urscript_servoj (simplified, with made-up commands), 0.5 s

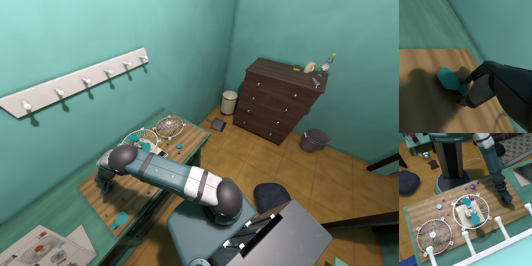R joints -41 70 73 -1 -6, 571 456 809, 4 -5 -100, 70 72 0, 18, tips 15 24 125, 15 70 126, 7 44 68. Torso joints 718. Base. Camera 5 132 1666, 54 -35 -77, -54 -84 0
servoj([-0.7122, 1.2245, 1.2821, -0.0115, -0.1068])
rq_move(208)
set_thumb([0.015, 0.024, 0.125])
set_index([0.015, 0.070, 0.126])
set_middle([0.007, 0.044, 0.068])
set_torso([0.718])
set_base([0.000, 0.000, 0.0000])

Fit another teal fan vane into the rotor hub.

servoj([-0.7124, 1.2244, 1.2821, -0.0117, -0.1052])
rq_move(192)
set_thumb([0.015, 0.020, 0.125])
set_index([0.015, 0.075, 0.126])
set_middle([0.007, 0.044, 0.074])
set_base([0.000, 0.000, -0.0001])
